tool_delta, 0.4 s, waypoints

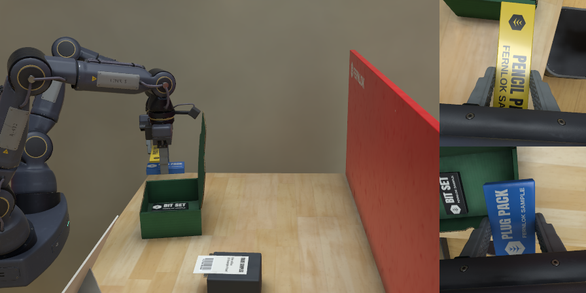R -163 444 1308, -1 100 0, 6 0 -100, 54. L -230 510 1672, 3 88 -47, -100 0 -7, 43. Base. Camera 649, -1 29 96, 100 4 0

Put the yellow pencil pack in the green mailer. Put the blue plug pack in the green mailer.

R503434601501500499490 L494500510500500500490 B500500500
